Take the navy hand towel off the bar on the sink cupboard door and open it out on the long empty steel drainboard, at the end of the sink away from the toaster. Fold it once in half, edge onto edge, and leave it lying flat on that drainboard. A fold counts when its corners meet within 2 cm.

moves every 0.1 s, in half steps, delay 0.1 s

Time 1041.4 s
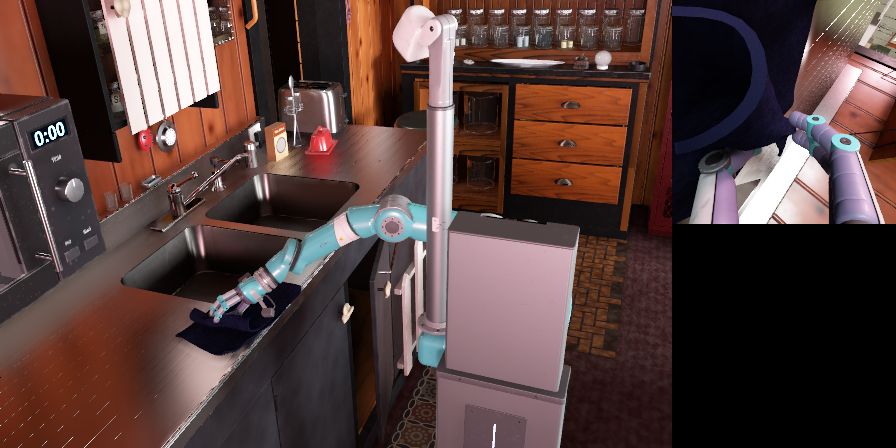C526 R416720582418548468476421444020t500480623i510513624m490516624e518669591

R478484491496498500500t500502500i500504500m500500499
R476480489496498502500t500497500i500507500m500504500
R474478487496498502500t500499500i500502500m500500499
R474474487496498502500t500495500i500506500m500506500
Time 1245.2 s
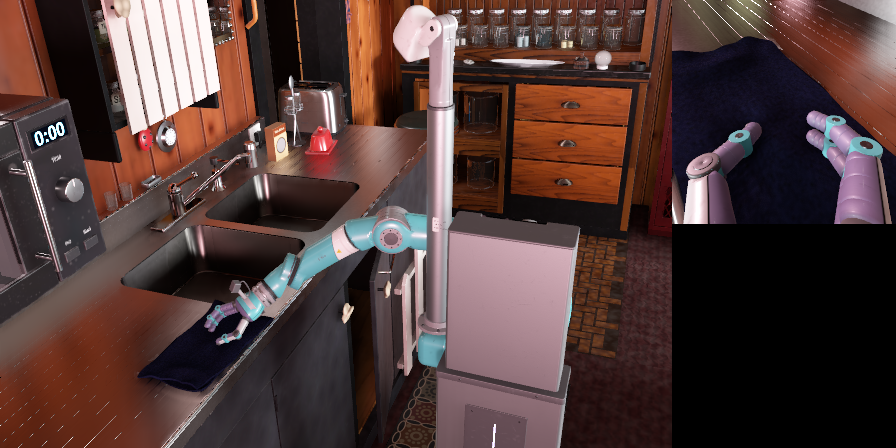C526 R416725574419543460450483585040t500473623i510527623m490527623e517673589

R515504526
R517504530
R519506529500498498500
R519506531
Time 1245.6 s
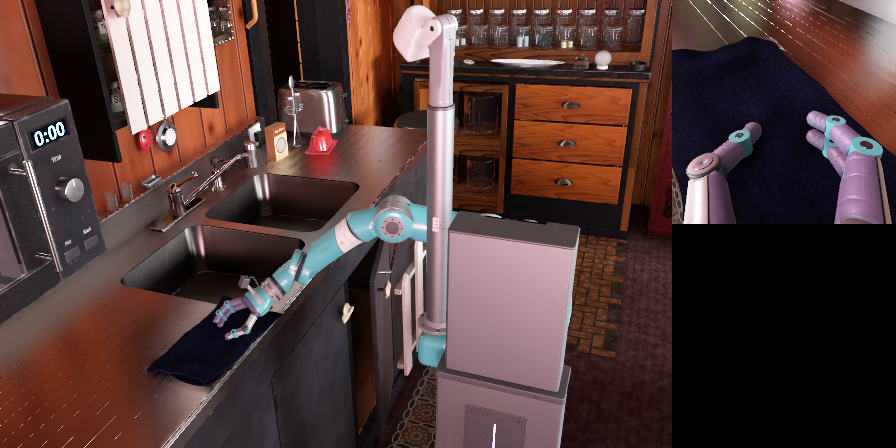C526 R421726579419543460449483584040t500473623i510527623m490527623e519668592

R519504531
R519504531500498500500
R519504533t500500499m500499500
R519506535500496498500
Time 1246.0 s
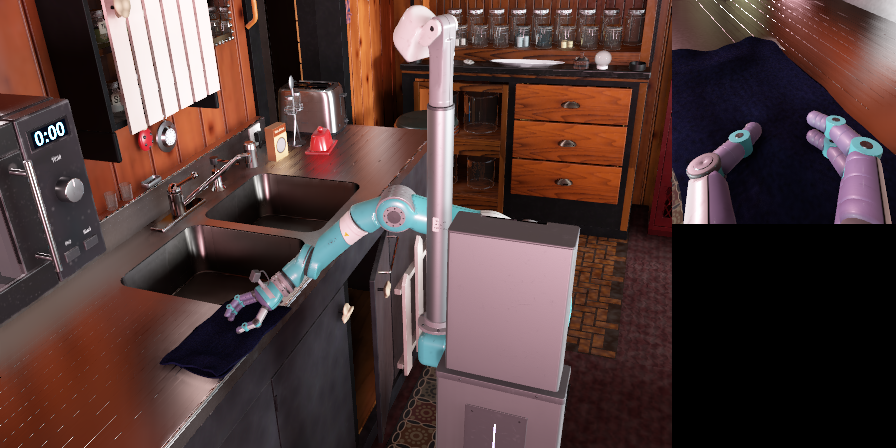C526 R427725585419543460449483584040t500473622i510527623m490527623e521664596

R519506539
R517504538t500499500
R517504538500498500500
R517504538500496500500
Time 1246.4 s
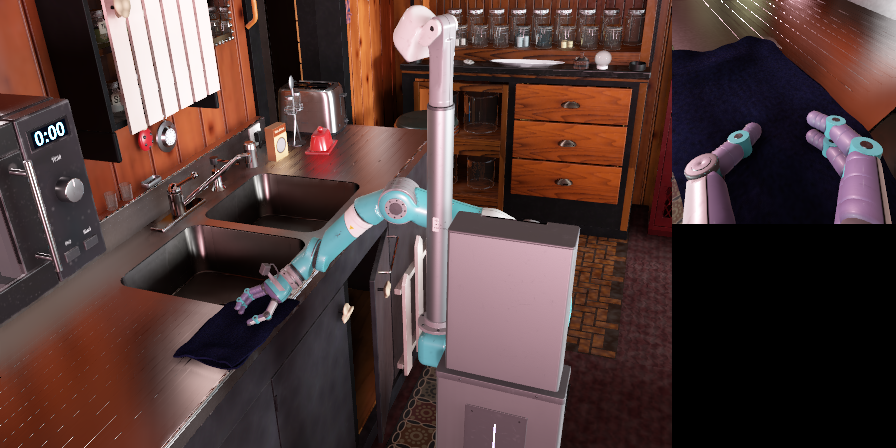C526 R432726592420544458447483583040t500472622i510527623m490526623e523661601

R517504538
R517504538
R519504539500498498500
R519504539500496498500
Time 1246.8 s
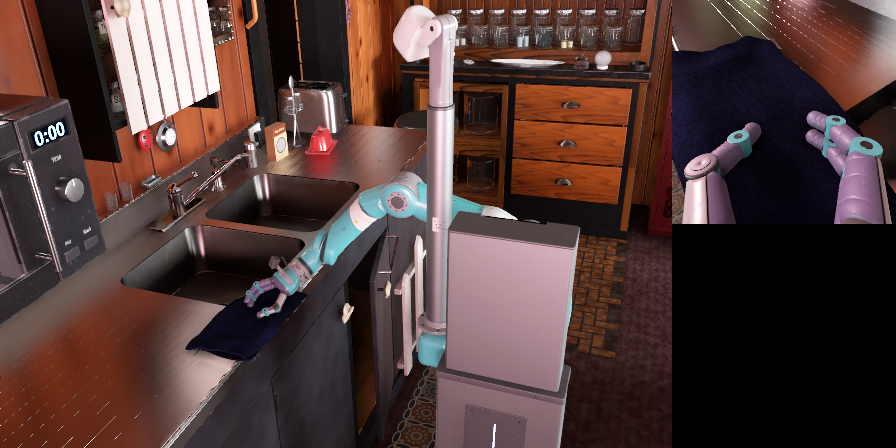C526 R437725599421544457446483583040t500472622i510527623m490526623e525660606

R517506538m500501500
R517506538500498500500t500500501
R517504538500498500500
R513504532
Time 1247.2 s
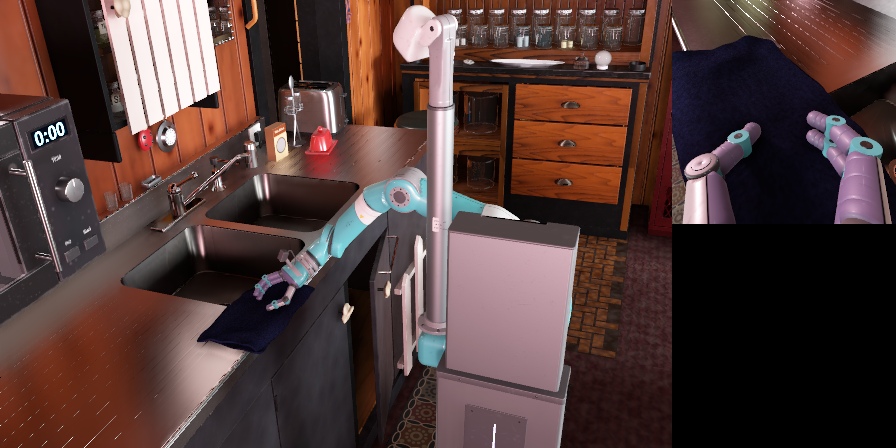C526 R442725607422544456445483582040t500472622i510527623m490527623e527659610

R507504524500498500500
R502506514
hold
hold
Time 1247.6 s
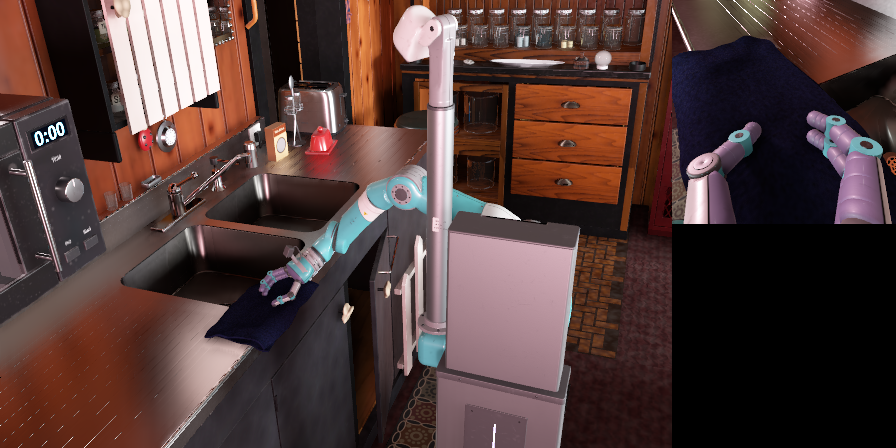C526 R444726610422544455444483581040t500472623i510527623m490527623e528660612

Rm500499500
R494504504t500500499
R494498502
R492490502
R490480500
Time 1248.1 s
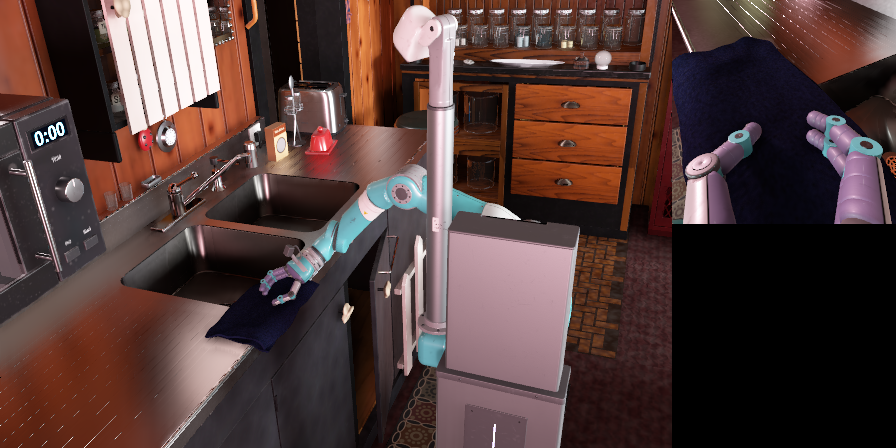C526 R444724610422544455444483581040t500473622i510527623m490527623e529659612

R486472496t500498500i500502500m500502500
R476468485498502500500
R463470475496504502500t500496500i500504500m500505500
R451470465494508504500t500496500i500504500
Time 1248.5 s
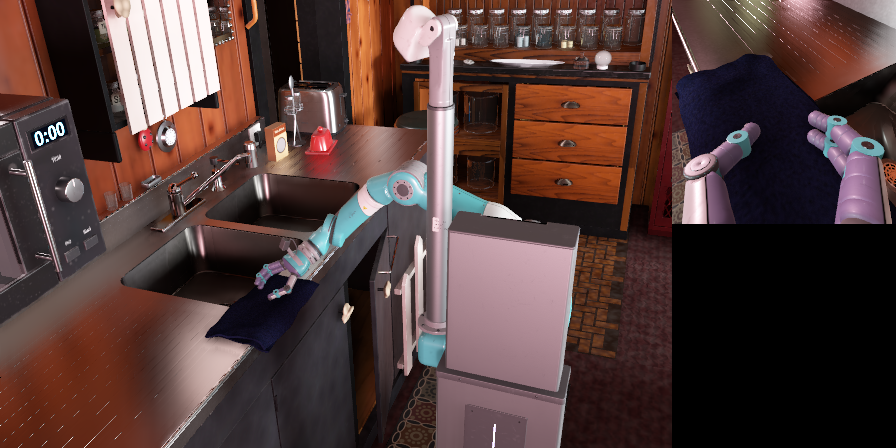C526 R440718606421543456445484582044t500471622i510528623m490529623e529656609

R443472458492508504500t500496500i500504500m500504500
R441474454492508504500t500496500i500504500m500504500
R439478452494508504500t500496500i500504500m500504500
R435486452494510504500t500496500i500505500m500504500
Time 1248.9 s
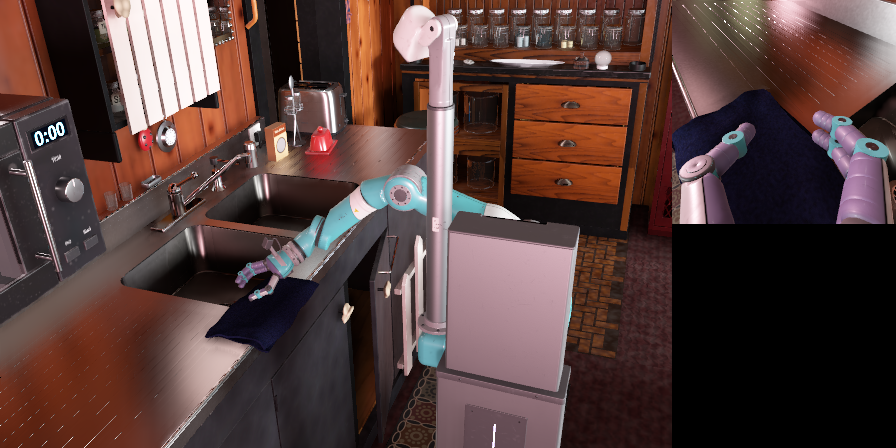C526 R429712596417539459451487586053t500466622i510533623m490533623e525656602

R433492452494510504500t500496500m500504500
R433500450494510502500t500496500i500504500m500504500
R431502450496510502500t500496500i500504500m500504500
R431502450496510502500t500496500i500504500m500504500
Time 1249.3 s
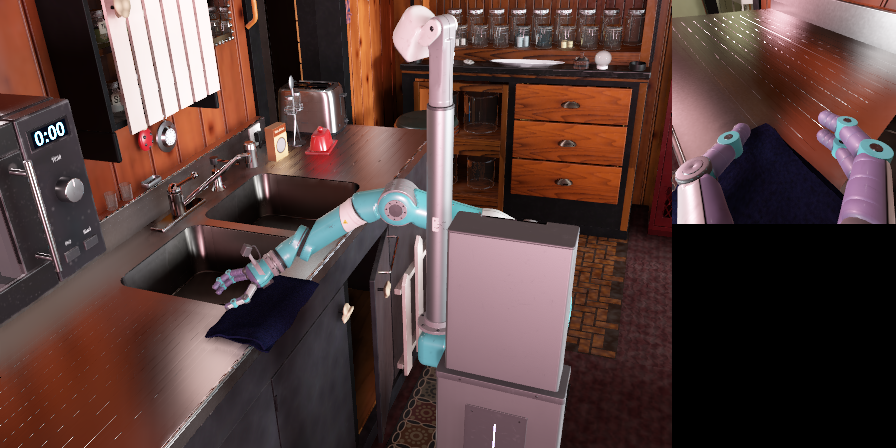C526 R417710585414536464458489590062t500461622i510537623m490538623e520663594

R431502452496510502500i500504500
R441502462496508502500t500497500m500503500
R451500475496506502500
R466500489
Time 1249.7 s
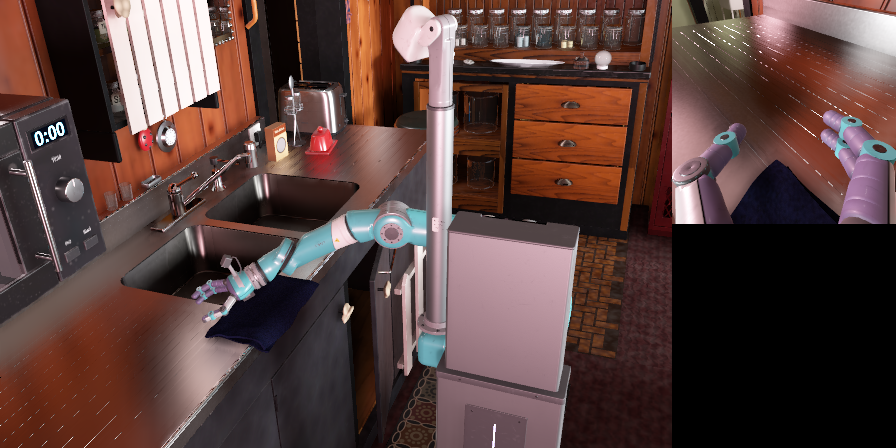C526 R408710577411534468463491593068t500458622i510541623m490541623e517673588

R476500497
hold
R482502504
hold
R482508504500500498500
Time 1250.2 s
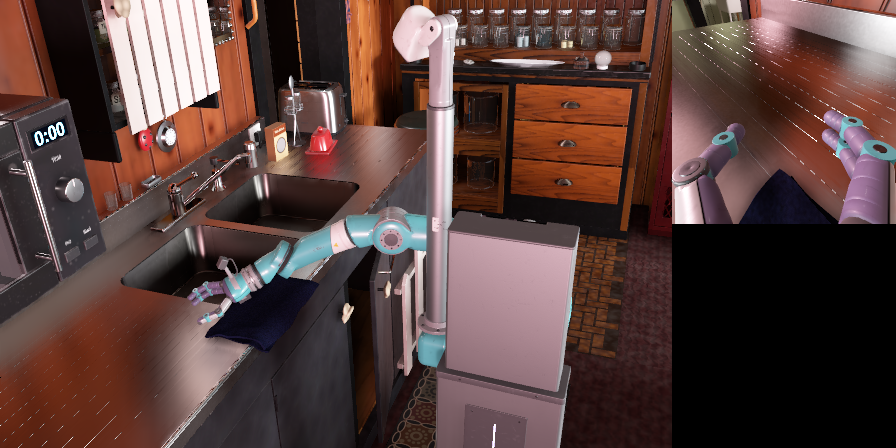C526 R407710576411533468464492593069t500458622i510541623m490541623e517674588

R482516506502500498500t500502500i500499500m500499500
R484524506502500496500
R484530508502500494500t500503500i500498500m500497500
R484534508502500494500t500504500i500497500
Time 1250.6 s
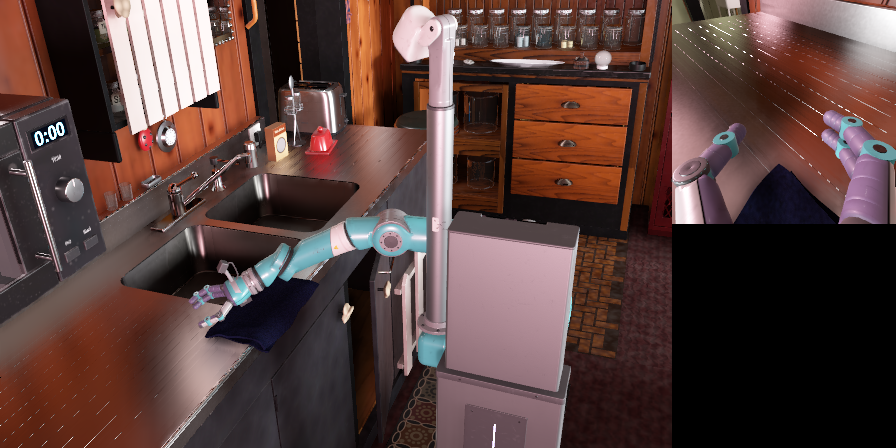C526 R407715577412536469464491593067t500459622i510540623m490540623e516676588

R484534508504500494500t500502500m500497500
R482532508i500497500
R482532508502500496500t500506500i500494500m500494500
R482526508502502496500t500500501i500498500m500498500
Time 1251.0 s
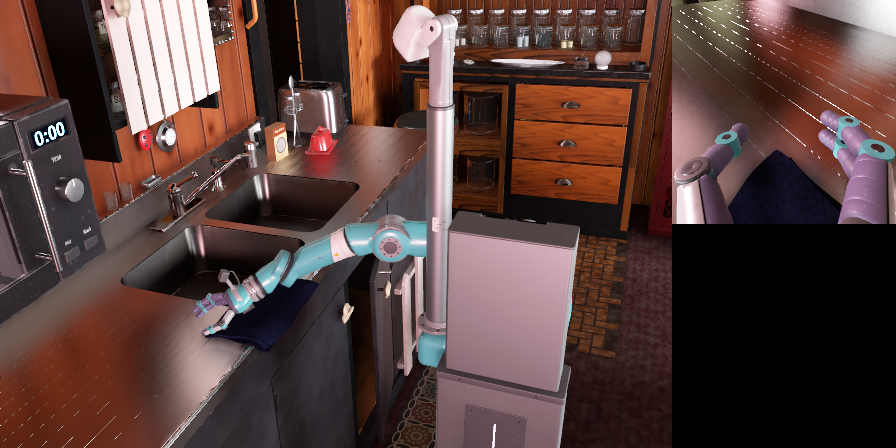C526 R408721577413539470464490593060t500462622i510537623m490537623e516680588

R482522506502502496500t500506500i500495500m500494500
Rt500498500i500502500m500501500
R480506503m500502500
hold
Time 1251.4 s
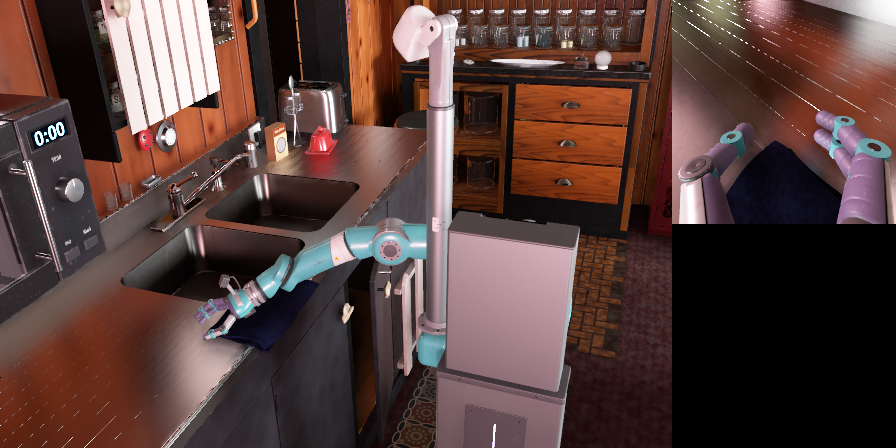C526 R408724578413541472465490593058t500463622i510536623m490536623e516681588

hold
R478504505500498500500
R478508507502498500500
R478514509504498500500
R478516511506496500500
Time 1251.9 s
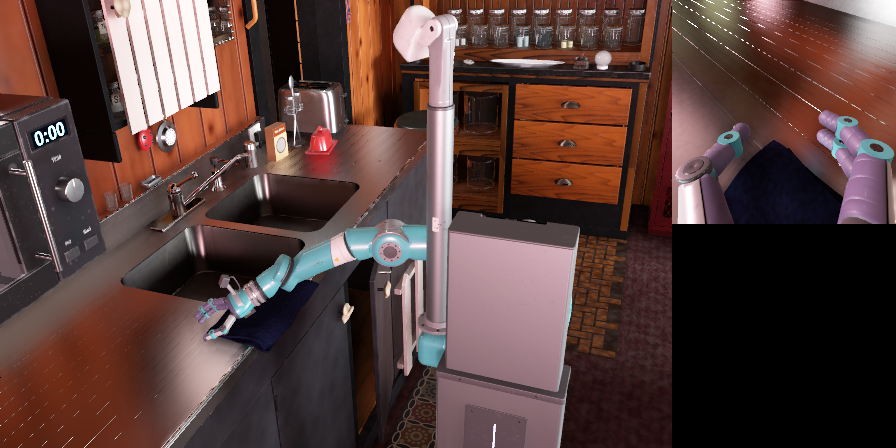C526 R408724578413541471464489593060t500462622i510537623m490536623e516683588

R478514511506496502500
R478510513
R480506513
R482504514
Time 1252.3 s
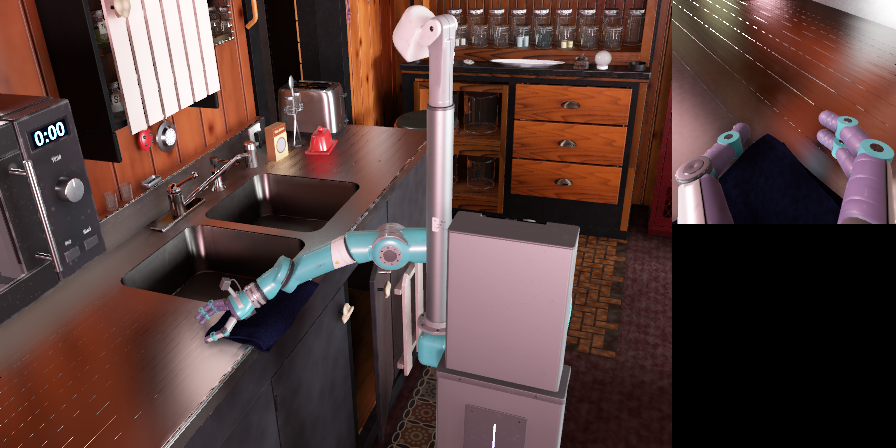C526 R408726580413541471462485591060t500462622i510537623m490537623e516685589

R484504514
R484504514
R484504514
R484502514
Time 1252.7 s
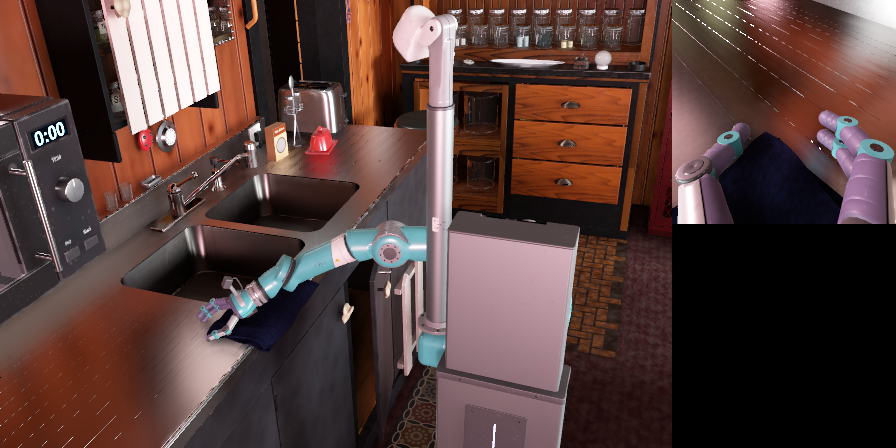C526 R409726582413541471462485591060t500462622i510537623m490537623e516684590

R484502512
R482504510
R482504508
hold
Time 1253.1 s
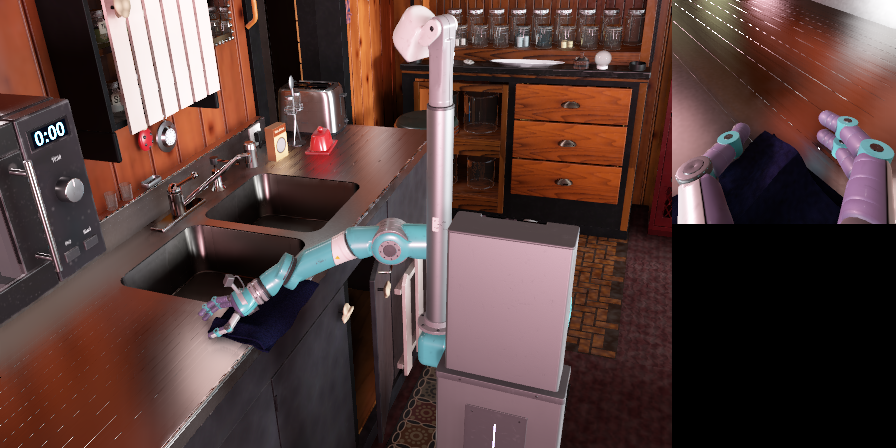C526 R409726584413541471462485592060t500462622i510537623m490537623e516683591

hold
hold
R478504501
R478504497
R476502493
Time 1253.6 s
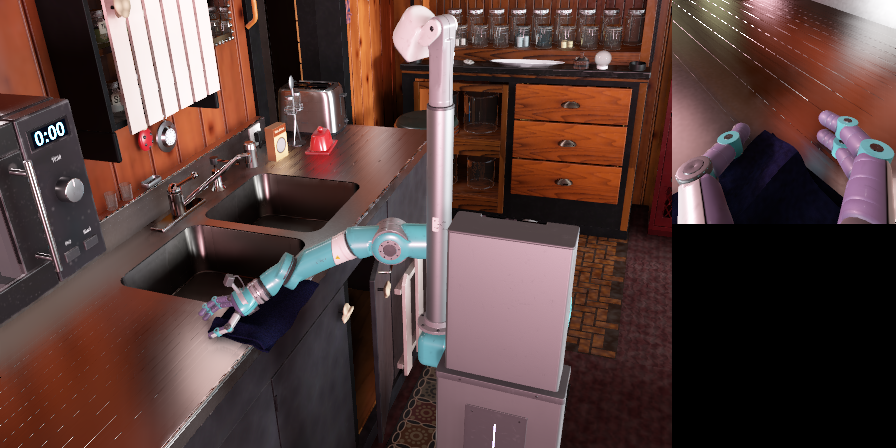C526 R409726583413541471462485591060t500462622i510537623m490537623e516683591

R476502493
R476502491
R474500491
R474496493
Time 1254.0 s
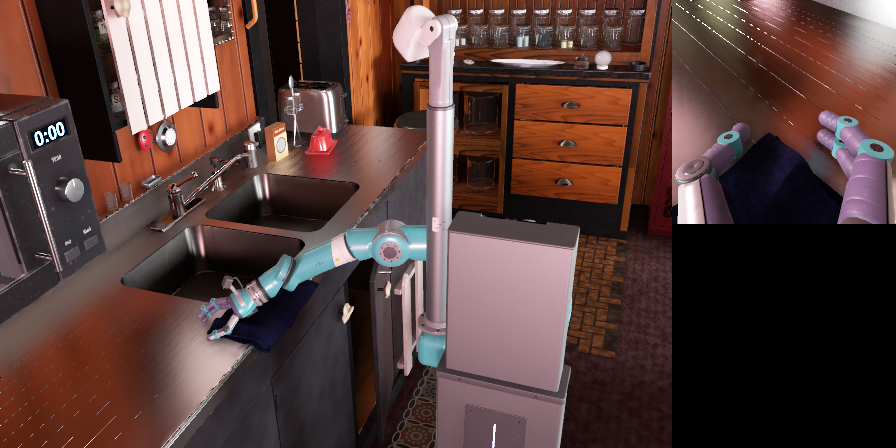C526 R409726581413541471462485591060t500462622i510537623m490537623e516684589

R476492495
R478486497
R480484499
R482486500
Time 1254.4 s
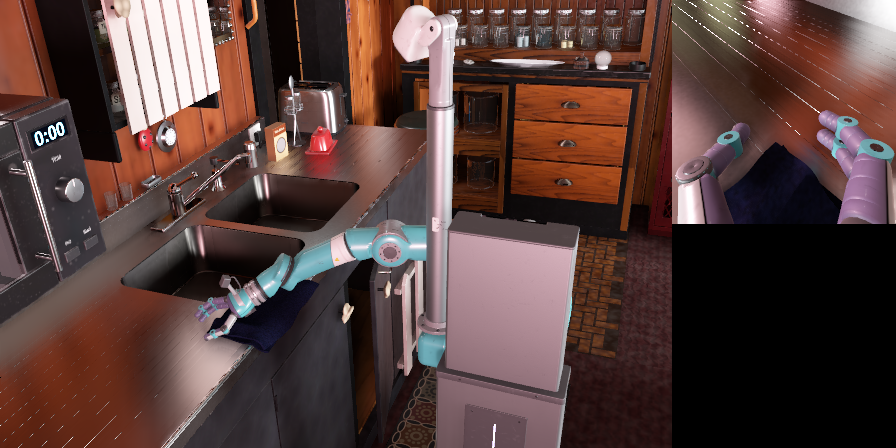C526 R408723579413541471462485591060t500462622i510537623m490537623e516681588

R480490501
hold
hold
R480502503
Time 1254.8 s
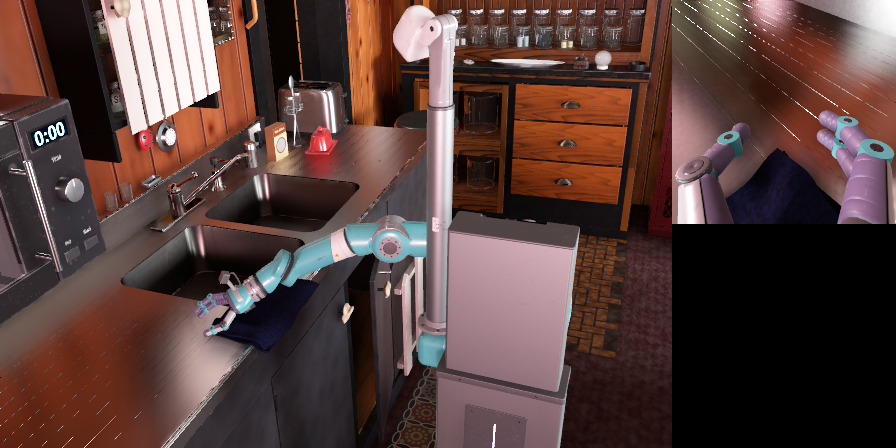C526 R408721579413541471462485591060t500462622i510537623m490537623e516680588

hold
R482500504t500501500i500499500m500499500
R490494506502498500500t500505500i500496500m500497500
R500486510504496500500t500503500
R516476516504494500500t500503500m500497500
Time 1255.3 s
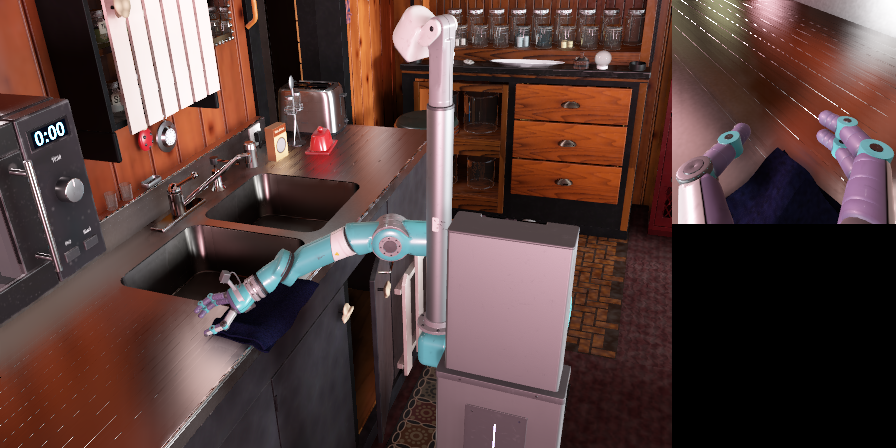C526 R409720579414541471462484591056t500465622i510535623m490535623e517675589

R527472525504494500500t500508500i500494500m500494500
R539480535504496498500t500501500i500499500m500499500
R547494545502496498500t500506500i500495500m500495500
R553506553500496498500t500501500i500498500m500498500
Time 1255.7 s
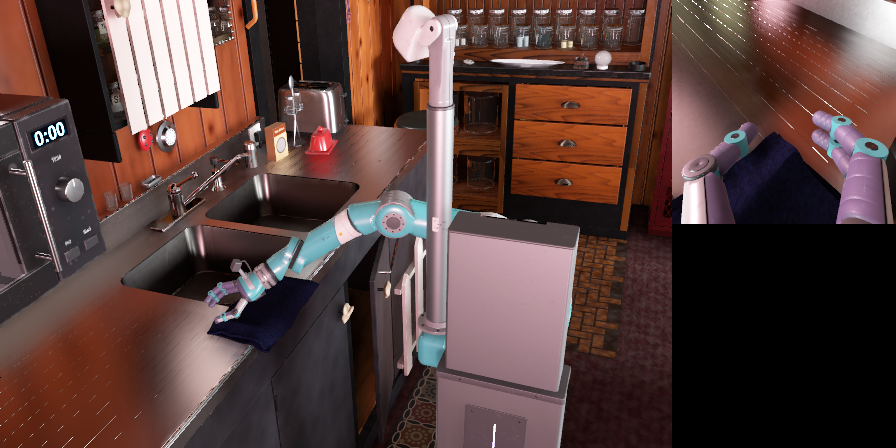C526 R418715585415542469459481589048t500469622i510531623m490531623e521661593

R555514557498496498500t500504500i500497500m500497500
R557516558t500501500m500498500
R555518557498498498500t500504500i500497500m500497500
R549518551498496498500t500501500i500498500
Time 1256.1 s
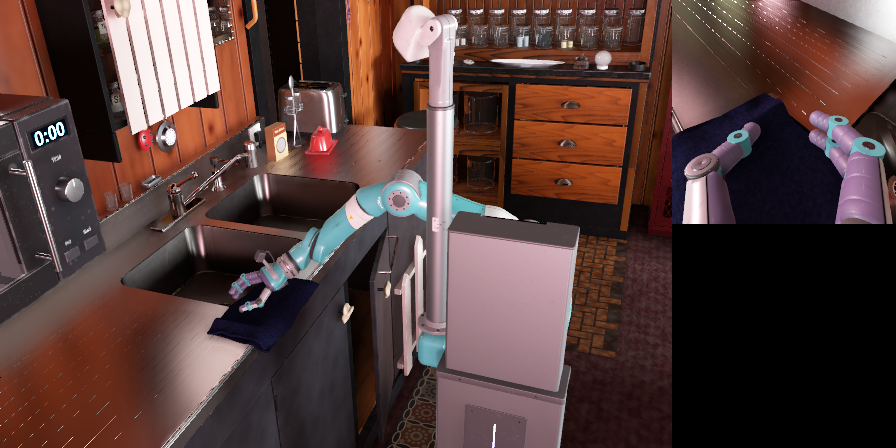C526 R431717596415542468457482589042t500472622i510528623m490529623e526654601

R539518543
R523518529t500499500
R510520516
R502520510
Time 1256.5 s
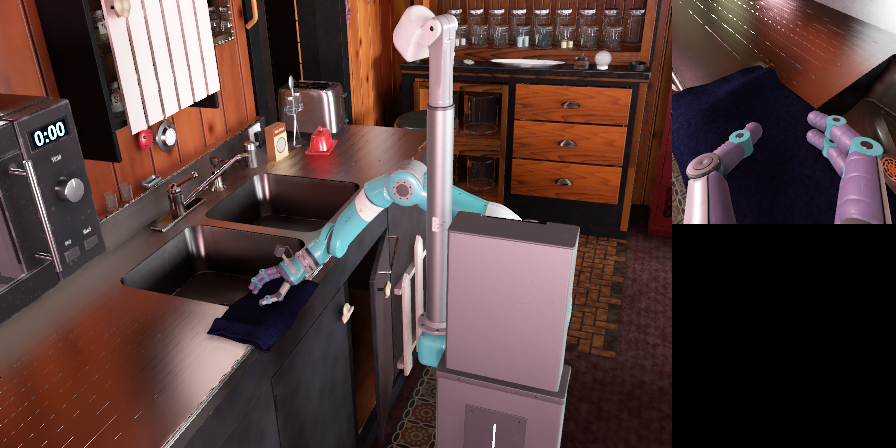C526 R439721604416542466456483588040t500473622i510527623m490527623e528654605

R500520506
R498518504
R498518504
R498516506
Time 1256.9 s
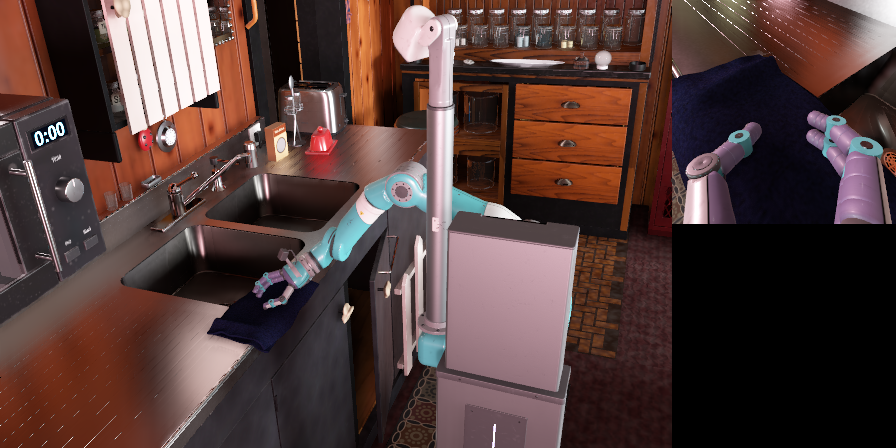C526 R440724604416542466456483588040t500473622i510527623m490527623e527656606

R498514506
R496508504
hold
hold
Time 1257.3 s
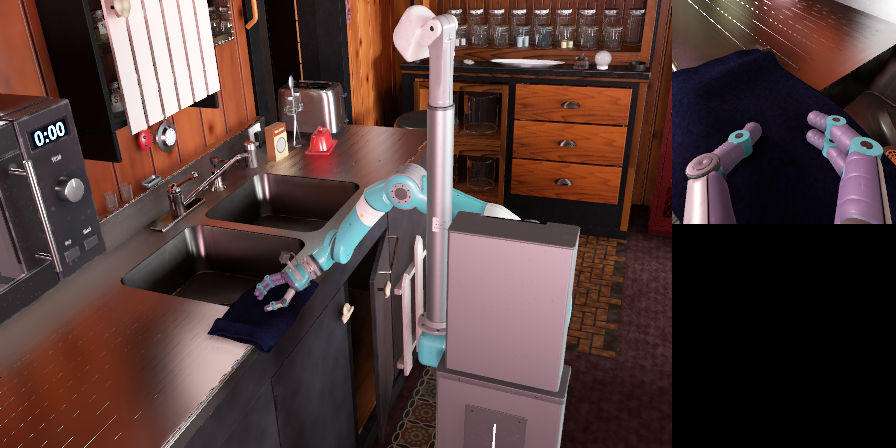C526 R441726605416542466456483588040t500473622i510527623m490527623e527656607

Rt500499500
hold
R492506500
R488506496
R484504490
R478504483
R475506479
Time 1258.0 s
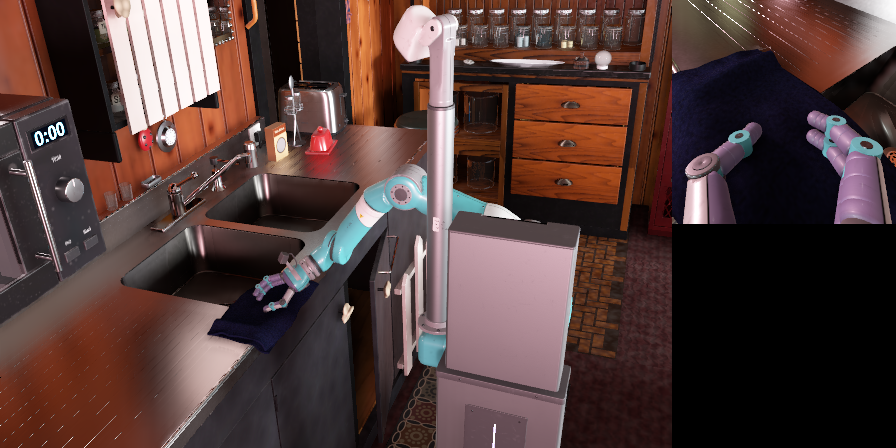C526 R440725603416542466456483588040t500473622i510527623m490527623e526657605

R473506477
R473506477t500498500
R475506479m500500499
R475504477
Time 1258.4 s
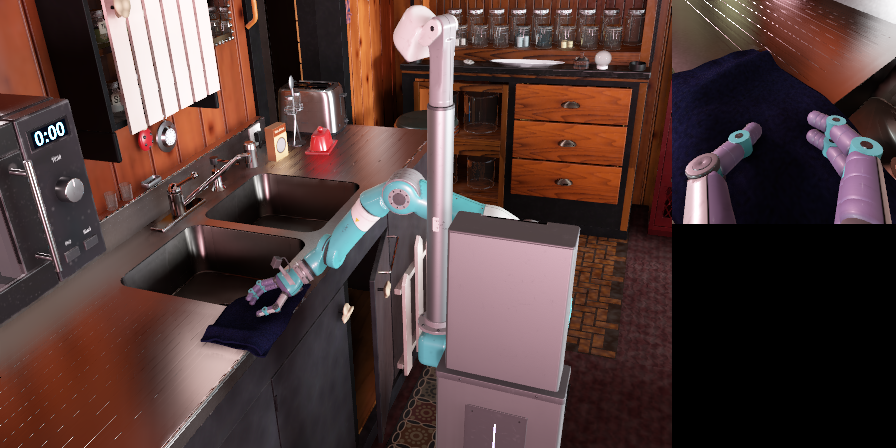C526 R435726598416542466456483588040t500473622i510527623m490527623e524658602

R473504477
R473506477
R473506477t500499501
R473506479m500499501
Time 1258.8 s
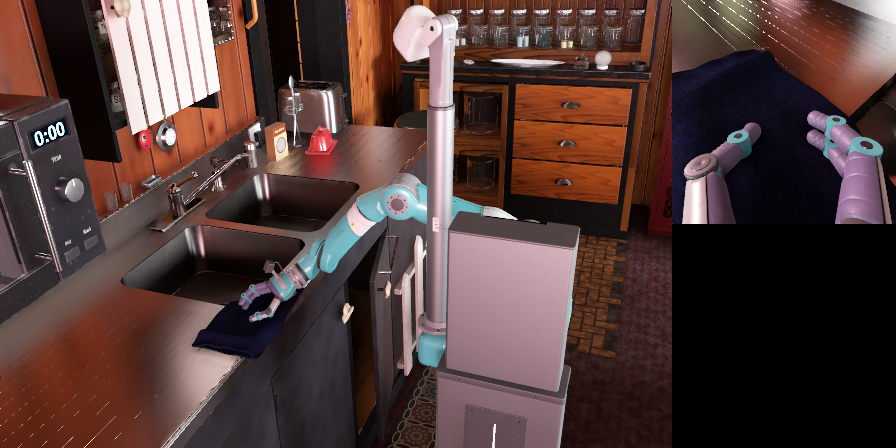C526 R431726593416542466456483588041t500472622i510527623m490527622e523660599

R473504479
R474504481
R476506485
R482506490
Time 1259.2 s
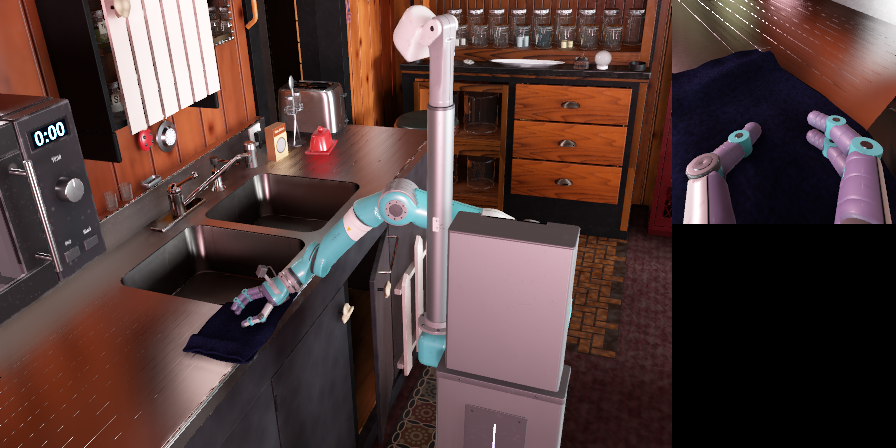C526 R428725589416542466456483588040t500472623i510527623m490527623e521662596

hold
hold
hold
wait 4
R486506500t500499500
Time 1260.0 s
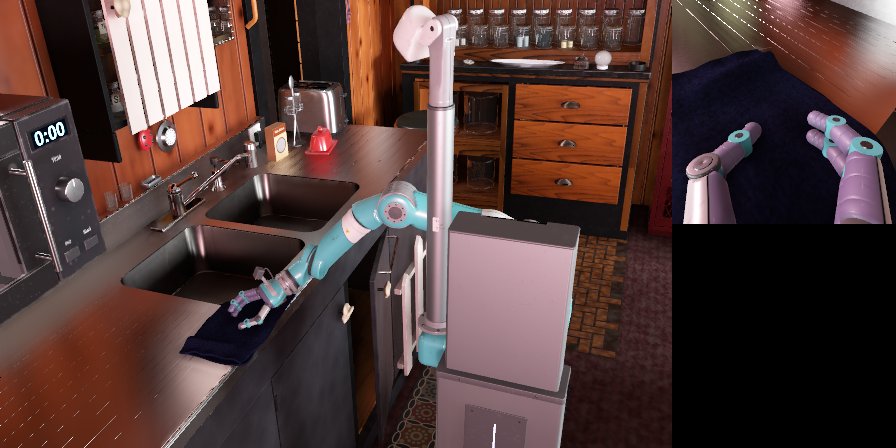C526 R427726588416542466456483588040t500472623i510527623m490527623e521662596

R482506496
R476506491500502500500
R470504489
R468504487
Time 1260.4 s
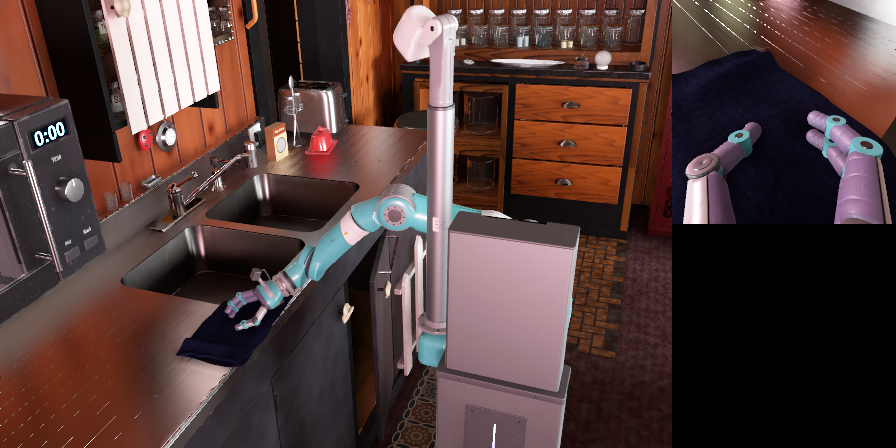C526 R424725586416542467457483589040t500472622i510527623m490527623e520664594

R468506485
R468506485
R466504487500502500500m500500499
R464506487t500498499
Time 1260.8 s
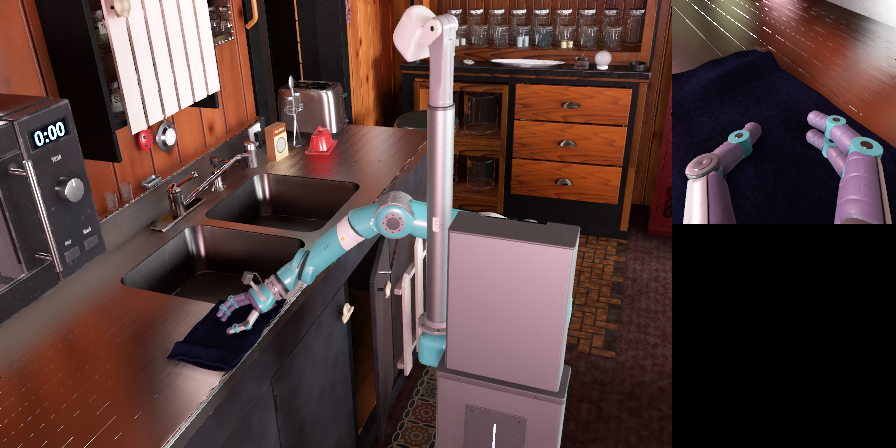C526 R420726583415542467457483589040t500472622i510527623m490526623e518668592

R464506485
R466504487
R464504487498502500500
R462506487t500502501i500498500m500499501
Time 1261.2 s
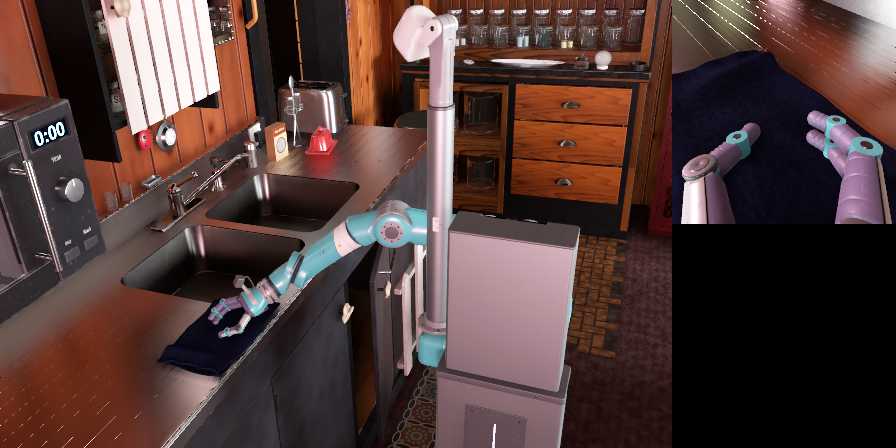C526 R415726580415542468458483589041t500471621i510527623m490527622e517673590

R462504485t500506500i500495499m500496500
R460504487t500508499i500494499m500494499
R460506487500502500500i500495499m500494499
R462504491t500503500i500497500m500496500
